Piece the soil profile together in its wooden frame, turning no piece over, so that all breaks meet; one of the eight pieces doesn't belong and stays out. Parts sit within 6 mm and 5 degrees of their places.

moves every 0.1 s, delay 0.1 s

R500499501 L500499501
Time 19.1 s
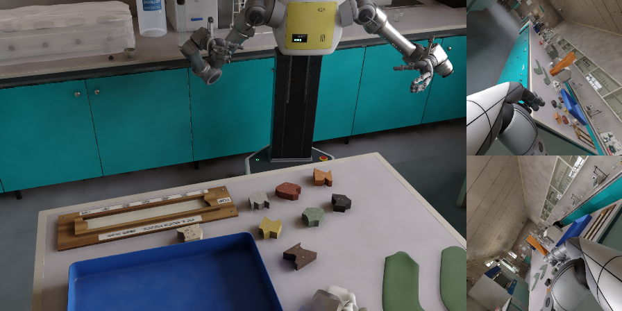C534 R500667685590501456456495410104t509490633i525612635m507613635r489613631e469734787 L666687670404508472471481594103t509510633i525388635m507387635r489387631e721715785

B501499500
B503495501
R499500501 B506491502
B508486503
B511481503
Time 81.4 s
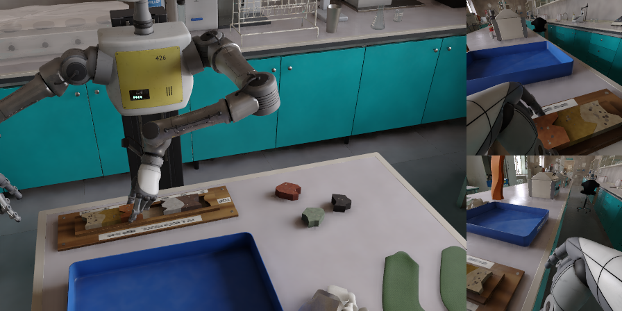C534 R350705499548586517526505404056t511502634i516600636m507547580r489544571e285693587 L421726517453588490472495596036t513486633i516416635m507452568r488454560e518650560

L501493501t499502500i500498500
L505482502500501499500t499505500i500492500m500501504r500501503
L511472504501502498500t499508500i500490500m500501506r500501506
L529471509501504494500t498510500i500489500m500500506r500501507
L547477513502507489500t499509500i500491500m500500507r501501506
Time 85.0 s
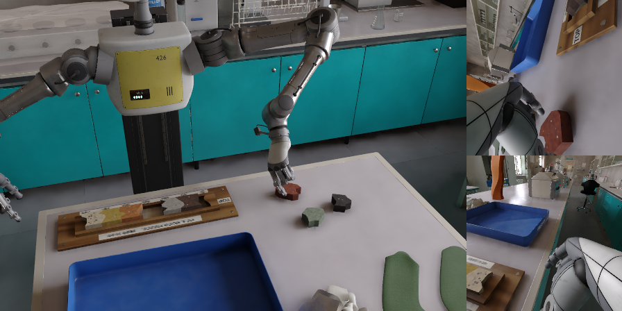C534 R350705499548586517526505404056t511502634i516600636m507547580r489544571e285693586 L541727548543589484535500594044t512491634i516408635m507453580r490456571e572627631

Lt501496500i500505500
Lt501496500i500505500
L500499502i500505500
Lt501497500i500505500
Li500505500
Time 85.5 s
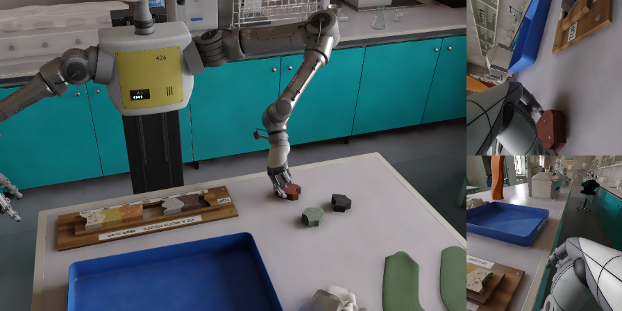C534 R350705499548586517526505404056t511502634i516600636m507547580r489544571e285693587 L541729548543589483535500594035t513486634i516416635m507453580r490456571e573628630

Lt500501500i500501500
Lt500494500i501508499m500500499r500500499
Lt501485498i502516497m500500497r500500497
Lt501479497i502521496m500500496
Lt501479497r500500497
Lt502478496i502522495m500500497r500500497
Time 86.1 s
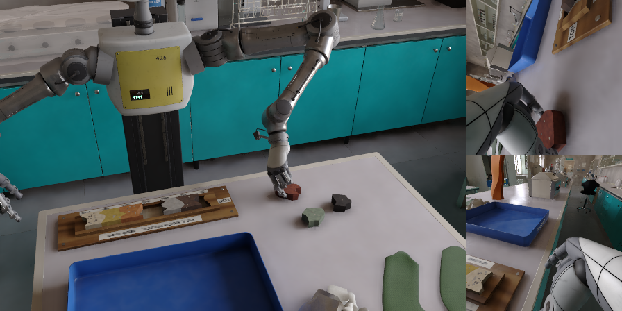C534 R350705499548586517526505404056t511502634i516600636m507547580r489544571e285693586 L541730548543589484535500594032t513485634i517418635m507453576r490456568e573628630

Lt502478496m500500497r500500497
L499491501t502478496m500500497r500500497
L497477500t501478497m500500497r500500497
L485468496500497500500t502478497m500500497r499499497e494483495
L464468490501493500500t502478497m500500497r499499497e488484469
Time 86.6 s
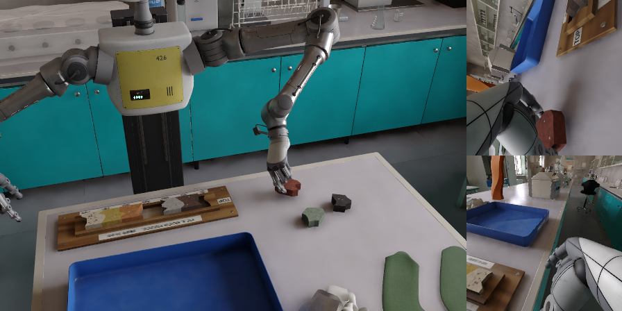C534 R350705499547586517526504404056t511502634i516600636m507547580r489544571e285693587 L538722547543589484533501594032t513485634i517418635m507453571r489456563e572624631

L447474485502491500500t502478496m500499497e482488446
L441481483502490499500t502478496r500499498e475493433
L440487483502490499500t502478496m500499498r500498499e465494427
L439491484502490499500t502478496m500499499
L439492484501489500500t502478496
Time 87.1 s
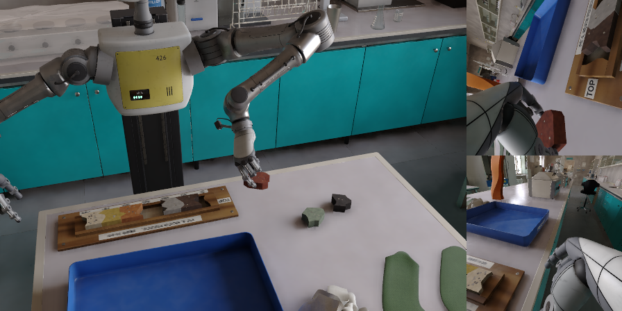C534 R350705498547586517526505404056t511502634i516600636m507547580r489544571e285693586 L508712539546589496516497599033t513484634i517418635m507452568r489453560e556619598

L439494484501489500500t502478496
L440496484502490500500t502478496
L440497484502490500500t502478496
L440498483501490500500t502478496
L440500484501490500500t502478496
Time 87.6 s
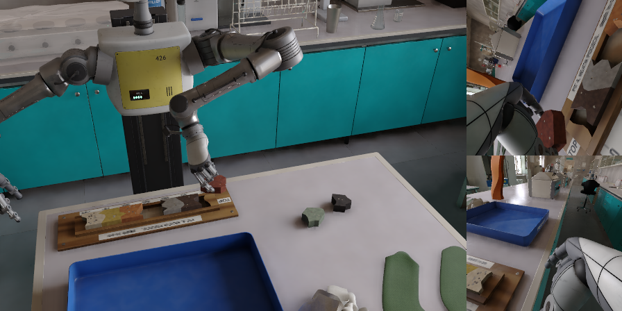C534 R350705499547586517526505404056t511502634i516600636m507547580r489544571e285693587 L475711530545589508495494600033t513484634i517418635m507451568r489453560e526623569

L441502484501490500500t502478496
L442503484501490501500t502478496
L445505485501491501500t502478496
L450507487501492501500t502478496
L460510490500493501500t502478496
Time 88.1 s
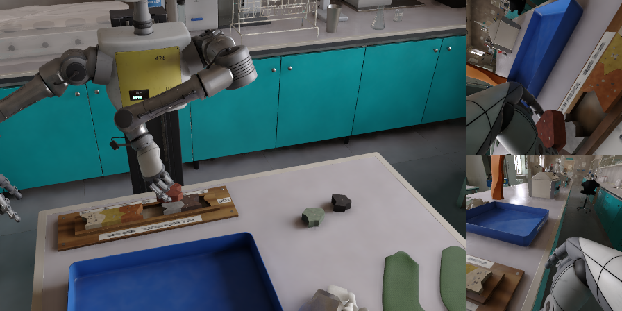C534 R350705499548586517526505404056t511502634i516600636m507547580r489544571e285693587 L443713522543588519477490597033t513484634i517418635m507451568r489453560e494631556

L473512493500495501500t502478496
L486510496t502478496
L496504499t502478496
L500500501499500500500t502478496
Lt502478496
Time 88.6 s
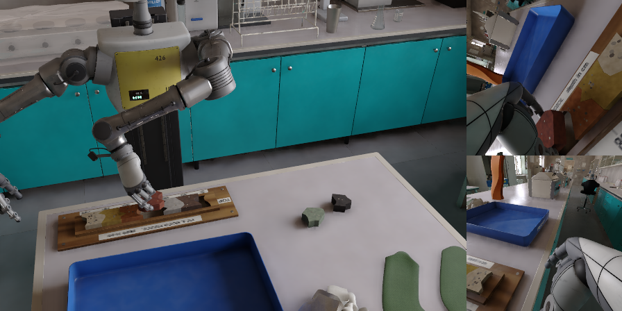C534 R350705499548586517526505404056t511502634i516600636m507547580r489544571e285693586 L435718520541588522472490595033t513484634i517418635m507451568r489453560e485635554

Lt502478496
L501502501t502478496
L502510501500498501500t502478496
L501513502t502478496
L500509503t502478496
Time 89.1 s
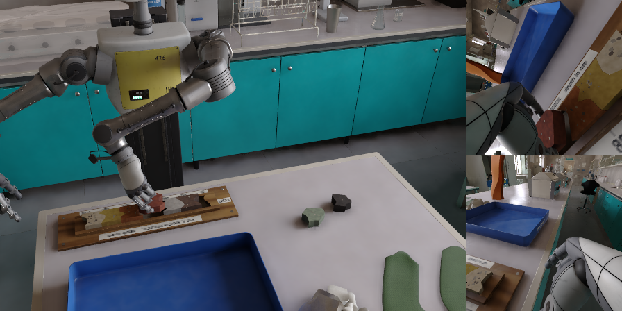C534 R350705499548586517526505404056t511502634i516600636m507547580r489544571e285693587 L435722520540589523470489595033t513484634i517418635m507451568r489453560e484638554

L500506504t502478496
L500505503t502478496
L501503501t502478496
L502501498499499500500t502478496
L501500498496499499500t502478496
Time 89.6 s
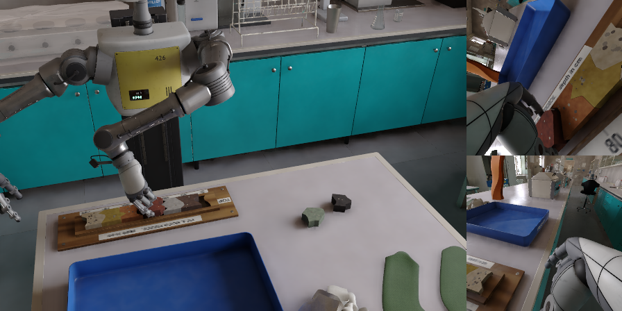C534 R350705499548586517526505404056t511502634i516600636m507547580r489544571e285693587 L435724520540589522469490595033t513484634i517418635m507451568r489453560e484639554

L499501501492500498500t502478496
L498502503491500497500t502478497i502521496
L497503503t502477496
L496503502t502477496
L496503501t502477496
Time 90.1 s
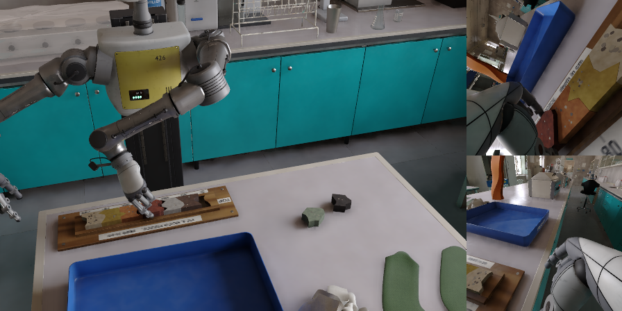C534 R350705499548586517526505404056t511502634i516600636m507547580r489544571e285693586 L434726520543589514469500595033t513485634i517419635m507451568r489453560e480640553

L497502501t502477496
L498502501t502477496
Lt502478496
Lt502478496
Lt502478496
Lt501489499i502511499
L499500501t500499500i500500501
L499498501t500501500i500499500
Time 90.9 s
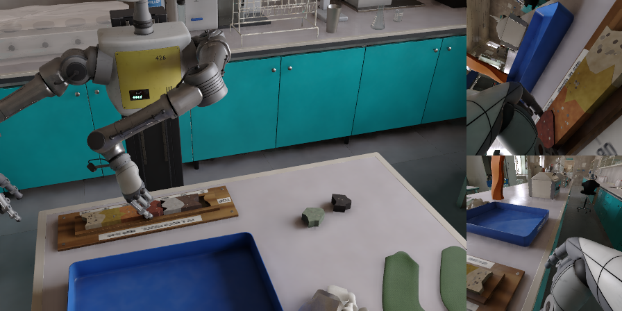C534 R350705499548586517526504404056t511502634i516600636m507547580r489544571e285693586 L433726520544589513469501595034t513485634i516418635m507451568r489453560e478640553

L500497501
L501496502t500501500i500500499
L501495502i500499500
L502488502t499504500i500495500m500500501
L505476502499498501500t499507500i501489500m500501506r500502505
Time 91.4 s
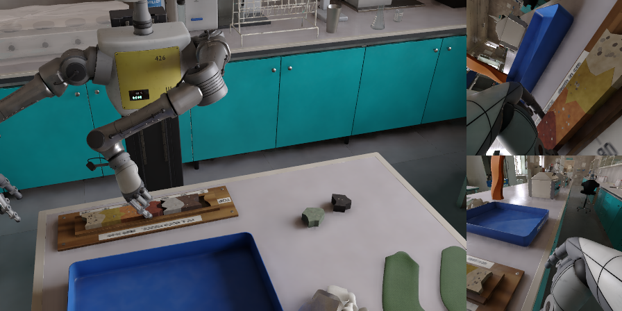C534 R350705499548586517526505404056t511502634i516600636m507547580r489544571e285693587 L433725520543589514469500595037t512487634i515415635m507451568r489453560e479638554

L517471503499491503500t499509500i501488500m500502508r500501506
L534475504498482506500t498510500i500489500m500502508r500501506
L547482505496476509500t499506500m500500506r500501505
L552487506496474509500t500502500i500497500m500499504r500502504e544486509
L552491507495473508500r500502504e542488511
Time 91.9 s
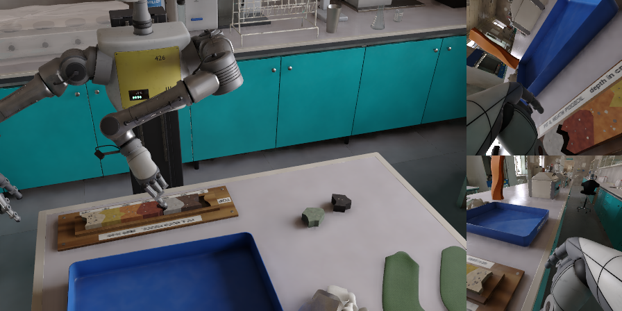C534 R350705499548586517526505404056t511502634i516600636m507547580r489544571e285693586 L448713521528594519444500583056t510499634i516400635m507453578r489455568e498630557

L550492507494473507500e542495512
L551494507494473506500m500500501
L552495507493472505500
L552496508492472505500
L551497509492473504500
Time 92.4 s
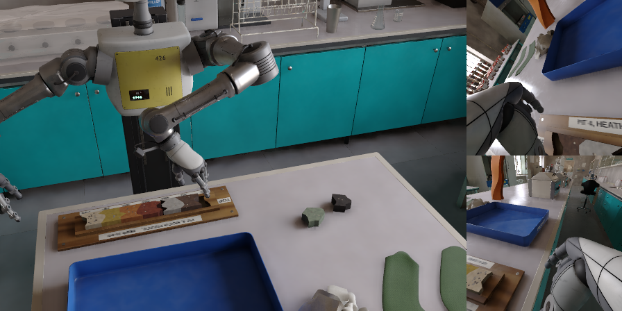C534 R350705499548586517526504404056t511502634i516600636m507547580r489544571e285693587 L474710524506599515411499546055t511498634i516400636m507453580r489457571e522628565

L550498509491473503500
L550498509491473502500
L550498508491473501500
L549499509491473500500
L548500509491473499500
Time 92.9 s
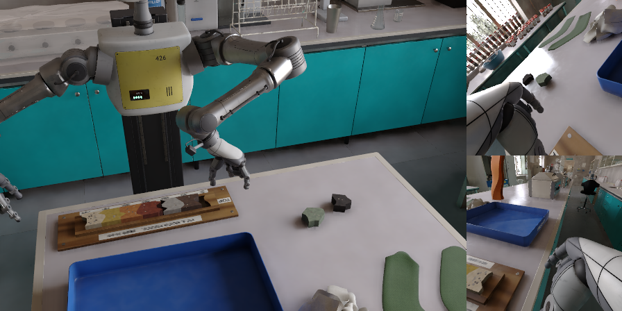C534 R350705499548586517526504404056t511502634i516600636m507547580r489544571e285693587 L500709527497600498400497497055t511498634i516400636m507453580r489457571e541629577

L547500508490474498500
L548501508491473497500
L547501508491473496500
L547502508491473495500e511498513
L546503508492474494500e507494510
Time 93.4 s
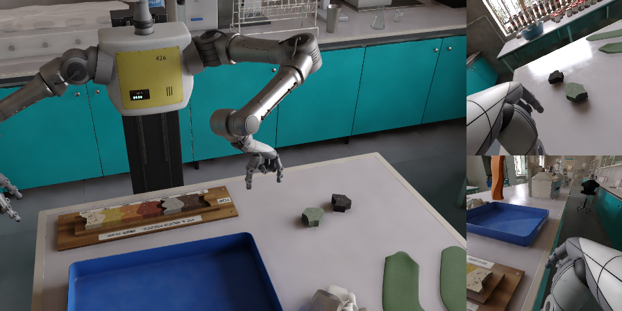C534 R350705499548586517526504404056t511502634i516600636m507547580r489544571e285693587 L526710530507598481414496449055t511498634i516400636m507453580r489457571e552630588

L546502507493473493500e506498508
L546504507493473493500
L546505507494474492500
L546507506495474491500
L544508506495474491500
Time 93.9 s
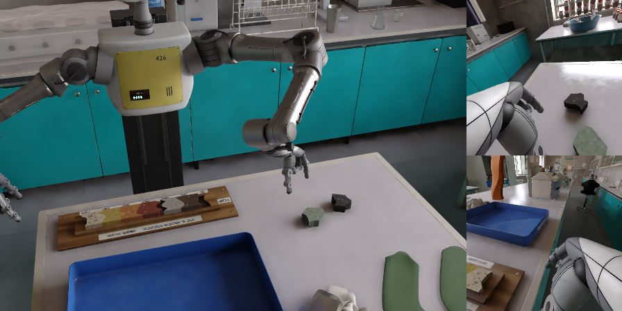C534 R350705499548586517526504404056t511502634i516600636m507547580r489544571e285693587 L552712533530593478449496414055t511498634i516400636m507453580r489457571e556633591

L539509505496477492500
L532510504497482493500
L523513504498487495500
L513511503499492497500
hold
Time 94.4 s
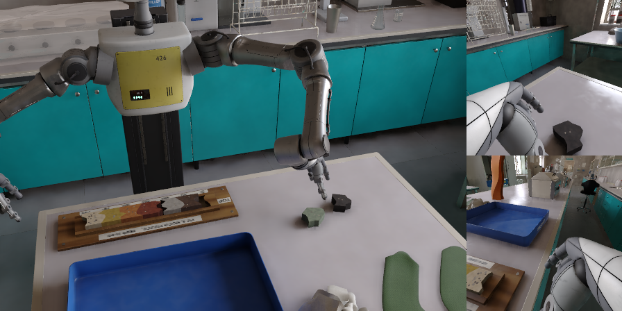C534 R350705499548586517526505404056t511502634i516600636m507547580r489544571e285693587 L571718535547587487482495402055t511498634i516400636m507453580r489457571e556639590

hold
L500499501
hold
L508503500t500497500i500503500
L521509498t501496500i500505500
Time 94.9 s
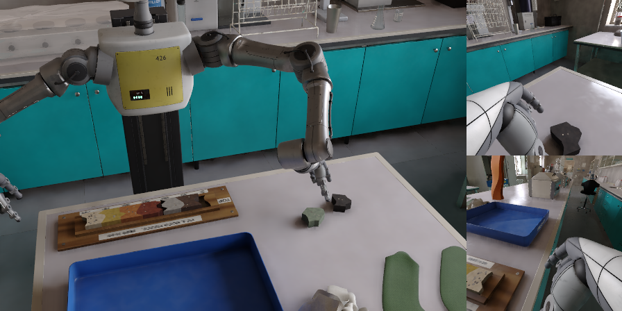C534 R350705499548586517526505404056t511502634i516600636m507547580r489544571e285693587 L571718535548587487483495402055t511498634i516400636m507453580r489457571e556640590

L526515497
L521519497t501496500i500505500
L513518499t501496500i500505500
L505516500t501496500i500505500
L501510501t501496500i500505500
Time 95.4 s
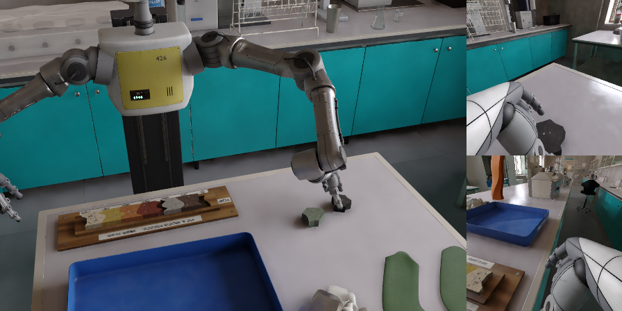C534 R350705499548586517526505404056t511502634i516600636m507547580r489544571e285693587 L581727533548587488483496402045t512492634i516408635m507453580r489457571e555646588

L500505501t501496500i500505500
Lt501496500i500505500
Li500505500
Lt501497500i500505500
Li500505500
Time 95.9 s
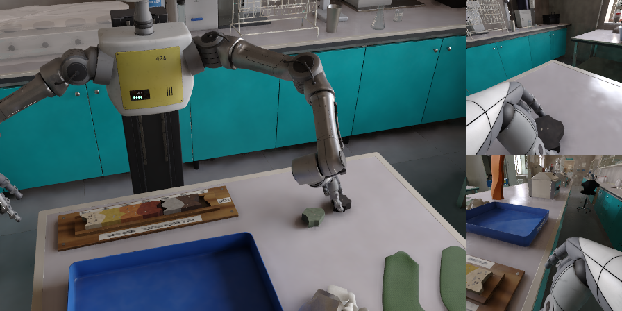C534 R350705499548586517526505404056t511502634i516600636m507547580r489544571e285693587 L581730533548587488483495402037t512487634i516416636m507453580r489457571e555647588

Lt500501500i500501500
Lt500493500i501508499m500500499r500499499
Lt501485498i502516497m500500496r500500497
Lt501478497i502521495
Lt501479497m500500497r500500497
Lt501477496i502522495m500500497r500500497
Lt501477496m500500497r500500497
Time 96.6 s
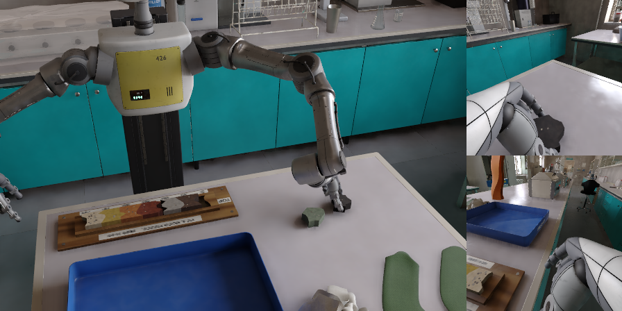C534 R350705499548586517526505404056t511502634i516600636m507547580r489544571e285693587 L581730533548587487483495402033t513486634i516419635m507453576r489457568e555647588

L499490502500501500500t501477496m500500497r500499497
L497476502500503500500t501478497m500500497r500499497
L487469502499510500500t501478496m500500497r500499497
L472471503499521500500t501478496m500500497r500499497
L463478503499528500500t501478496m500500497
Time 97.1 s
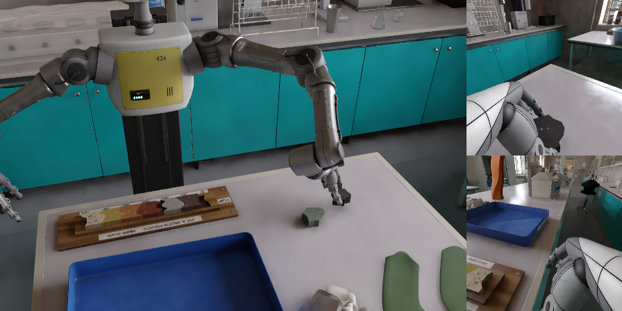C534 R350705499548586517526505404056t511502634i516600636m507547580r489544571e285693587 L579722533547587483475495403033t513486634i516419635m507453571r489456563e557641591

L460485503499530501500t501478497m500499497r500499498
L460490502499531501500t501478497r500499499e502480510
L460492502499531501500t501478497r500499499
L460493502500531501500t501477496
L461494502500531502500t501477496
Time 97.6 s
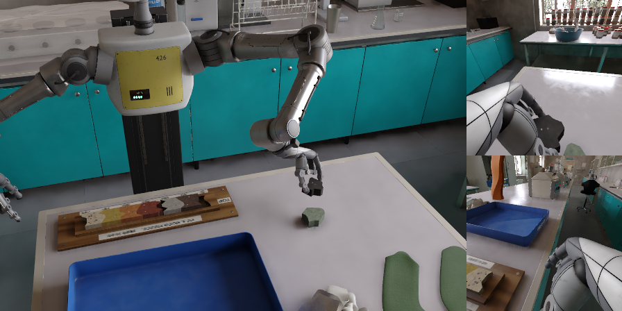C534 R350705499548586517526505404056t511502634i516600636m507547580r489544571e285693587 L554713533527586457423493436034t513486634i516419635m507452568r489454561e560627600

L461495502500531502500t501477496
L461496502500531502500t501478497
L461497501499531502500t501478497
L461497500499531502500t501478496
L461497500500531502500t501477496e501493506
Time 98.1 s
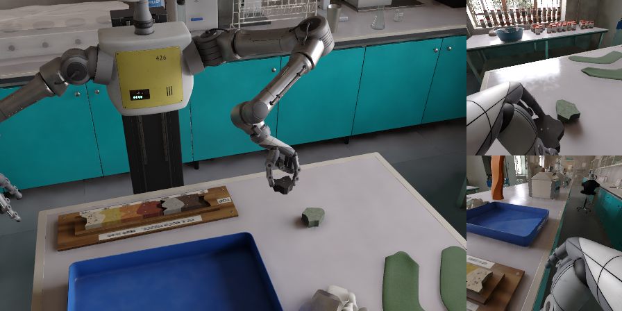C534 R350705499548586517526505404056t511502634i516600636m507547580r489544571e285693587 L531712533497586449401490490034t513486634i516419635m507452568r489454560e562623604

L461498500500532502500t501477496e500492506
L461499500500532502500t501478497e500496505
L461500499500531502500t501478497
L461500499500531502500t501478496
L461501498500532502500t501477496
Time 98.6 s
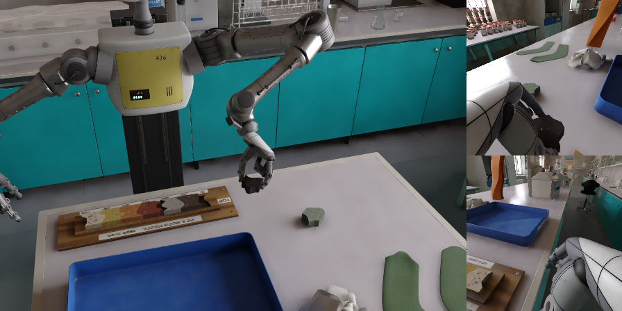C534 R350705499548586517526505404056t511502634i516600636m507547580r489544571e285693587 L508711533468586461412488546034t513486634i516419635m507452568r489454560e562621606

L461503498501532502500t501477496
L461504498501531501500t501478497e494498490
L462505498500530501500t501478496e491497486
L465506497500528502500t501478496
L472508497501522502500t501478496
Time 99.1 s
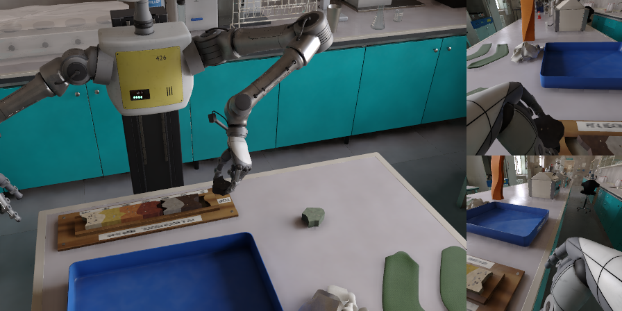C534 R350705499548586517526505404056t511502634i516600636m507547580r489544571e285693587 L486714533451586487452486587034t513485634i516419635m507452568r489454560e558620601

L480510498501516501500t501478497
L489508499500509501500t501478497
L496504500t501478497
Lt501477496
L501499501500500500500t501477496
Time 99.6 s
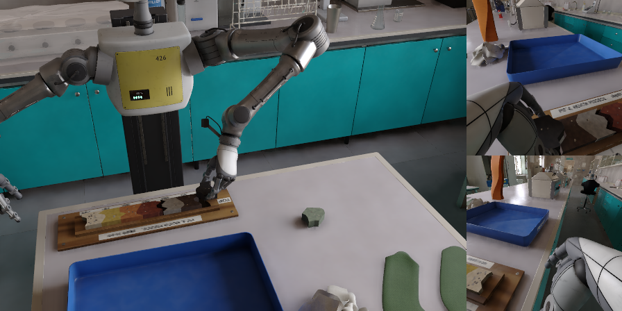C534 R350705499548586517526505404056t511502634i516600636m507547580r489544571e285693587 L478718532449586498471485595034t513486634i516419635m507452568r489454560e556621596

Lt500477496
Lt500478497
L501503502499500500500t500478497
L501508503497500500500t500478496
L501510502497500500500t500477496
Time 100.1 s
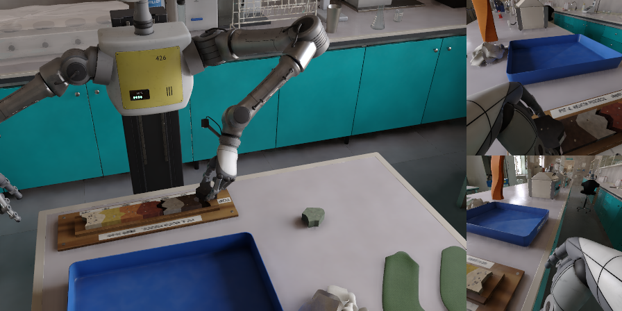C534 R350705499548586517526505404056t511502634i516600636m507547580r489544571e285693587 L478719532449586497472486595034t513486634i516419635m507452568r489454560e556623596

L501509501498500499500t500477496
L498506501498500499500t500478496
L494502500t500478496
L493500500t500478496
L493499499t500478497
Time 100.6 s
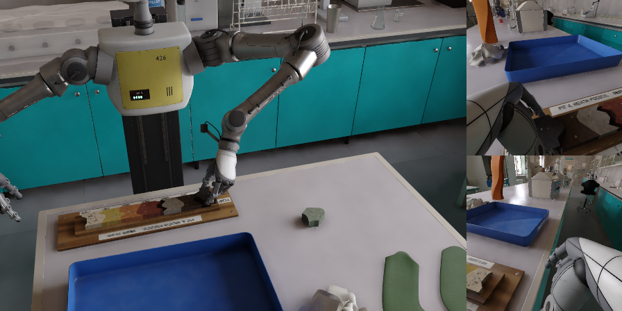C534 R350705499548586517526505404056t511502634i516600636m507547580r489544571e285693587 L477723532450586495472489595034t513485634i516419635m507452568r489454560e557628594

L493499499t500478497
L493499499t500478497e493499491
L493499499t500477496
L492499499t500477496
L494499500t500477496
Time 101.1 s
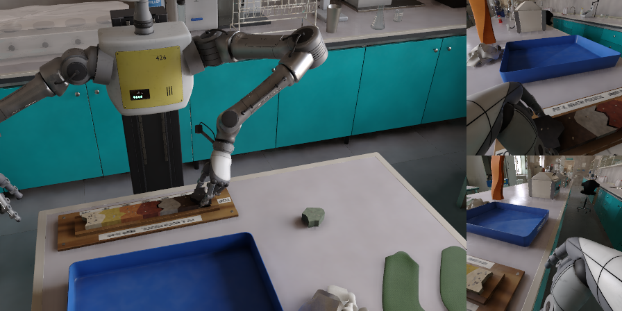C534 R350705499548586517526505404056t511502634i516600636m507547580r489544571e285693587 L472723531450586495471489595034t513486634i516419635m507452568r489454560e554628590

Lt500477496
L498500501t500477497
Lt500477496
Lt500477496
L499501501501500501500t500477496
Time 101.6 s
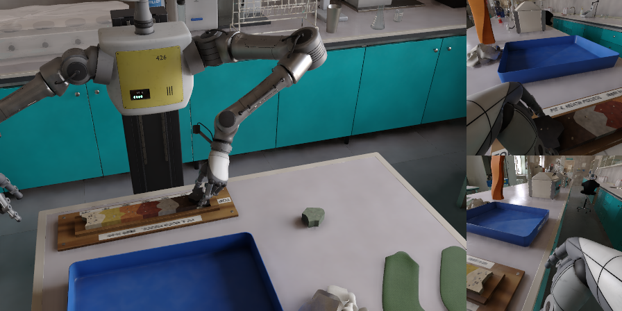C534 R350705499548586517526505404056t511502634i516600636m507547580r489544571e285693587 L471723531450586494471490595034t513486634i516419635m507452568r489454560e553628590

L500504502503500501500t499477497
L500505501503500501500t499478497
L500504499t499478496
L500504500498500500500t499477496
L499504502493500498500t499477497
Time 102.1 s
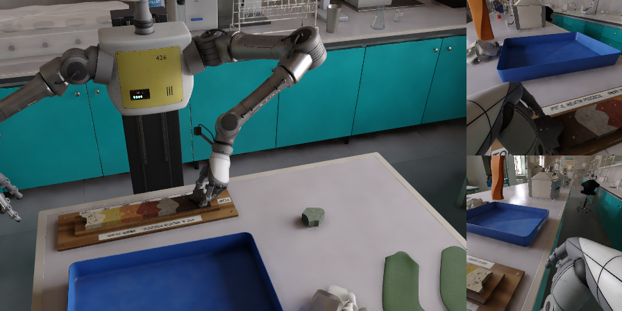C534 R350705499548586517526504404056t511502634i516600636m507547580r489544571e285693587 L472724530449586497472487595034t513486634i516420635m507452568r489454560e553629590

L498504503492500497500t500476497
L499504503495500499500t500476497
L500504503t500476496
L501504502t499477496
L501504502t499477496
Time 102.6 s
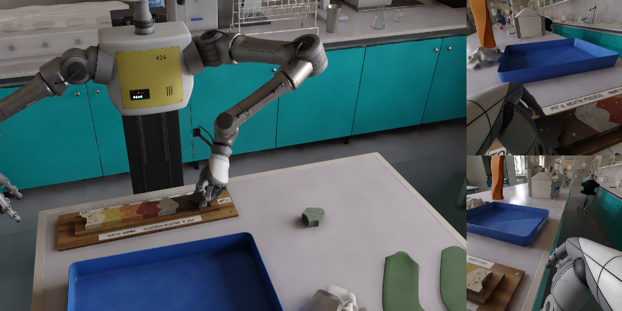C534 R350705499548586517526505404056t511502634i516600636m507547580r489544571e285693587 L472726531451586490472496596034t513486634i516420635m507452568r489454560e555634590

Lt499477496
L500504502t499477496
Lt499477496
Lt499477496i502520496
L500503502t499488499i501510499
L500502502t500500501i500501500
L500500502501500500500t500501500i500499500
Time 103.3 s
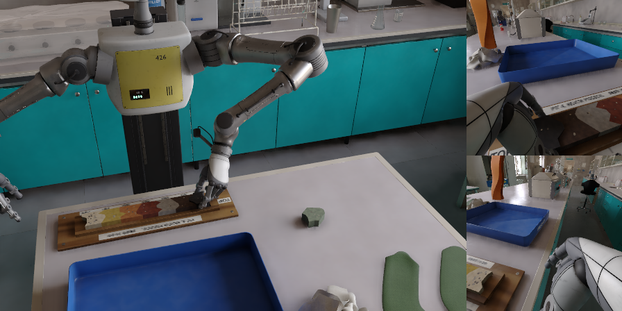C534 R350705499548586517526504404056t511502634i516600636m507547580r489544571e285693587 L472726531451586489472496596034t512487634i517420635m507452568r489454560e556635591

L500499502
L500497502t500500499i500499500
L501496502t500501500i500499500
L502488502t499505500i500495500m500500501r500500501
L504475504t499507500i500488500m500501506r500502505e499477508
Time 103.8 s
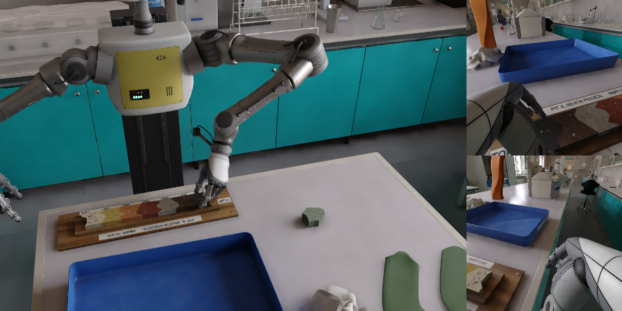C534 R350705499548586517526505404056t511502634i516600636m507547580r489544571e285693587 L472724531451587490472495596039t512490634i517416635m507452568r489454561e556632591

L514466511t499508500i500485500m500502508r500501506
L528464522t499509500i500487500m500502508r500501506
L540466532t499505500m500500506r500501506
L545470536t500502500i500498500m500499504e520472566
L545475535t500499500m500499503
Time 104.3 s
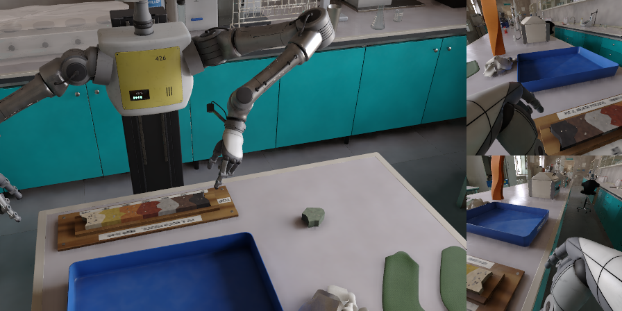C534 R350705499548586517526504404056t511502634i516600636m507547580r489544571e285693587 L485708541451587489471496596057t510500634i517399635m507453578r489456569e562619609

L541479532r500500501
L534484527t500499500
L525488521e508504546
L516493513e506508529
L508497506
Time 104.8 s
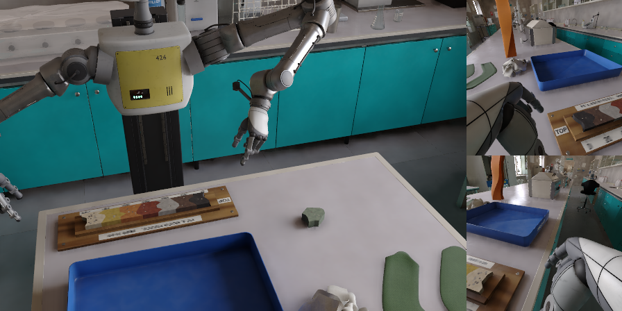C534 R350705499548586517526504404056t511502634i516600636m507547580r489544571e285693587 L504698555451586489471496596056t511499634i517400635m507453580r489456571e570615645

hold
hold
hold
hold
hold
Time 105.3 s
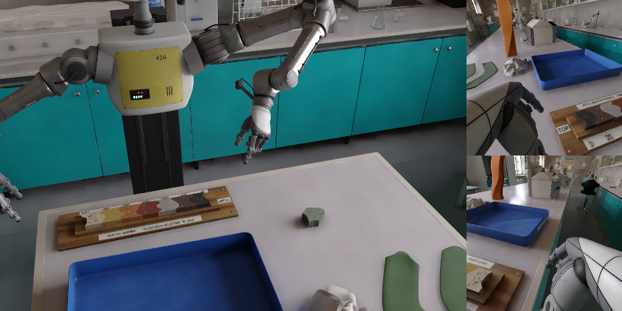C534 R350705499548586517526505404056t511502634i516600636m507547580r489544571e285693586 L504698555451587490472495596056t511499634i517400635m507453580r489456571e570615646

L500500502
hold
hold
hold
hold
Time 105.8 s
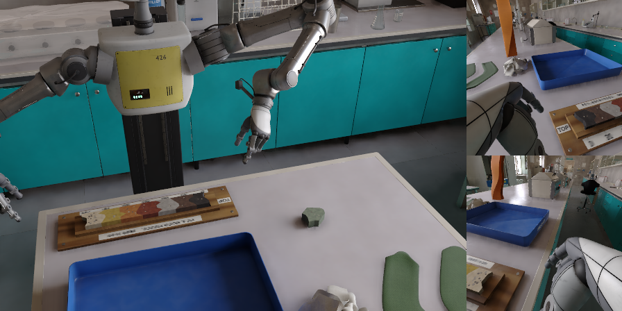C534 R350705499548586517526505404056t511502634i516600636m507547580r489544571e285693586 L504698556451586490472495596056t511499634i517400635m507453580r489456571e570615646

done
